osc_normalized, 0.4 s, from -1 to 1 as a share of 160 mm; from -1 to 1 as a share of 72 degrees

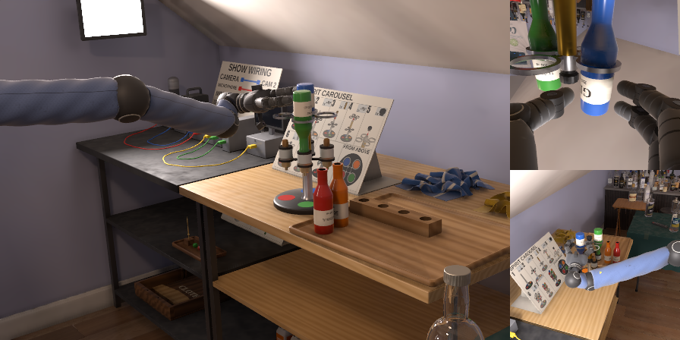R 1111 9 295, 58 -80 15, 81 59 -1, 55, tips 0 -39 176, 15 38 178, -15 38 178. Base. Camera 533 -1940 663, 22 94 -27, 97 -24 -6

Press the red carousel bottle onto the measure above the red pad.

[-0.134, 0.150, 0.071, 0.073, 0.021, 0.019, 0.27, 0.000, 0.000, 0.000, 0.000, 0.000, 0.000, 0.000, 0.000, 0.000, 0.000, -0.001, -0.001]
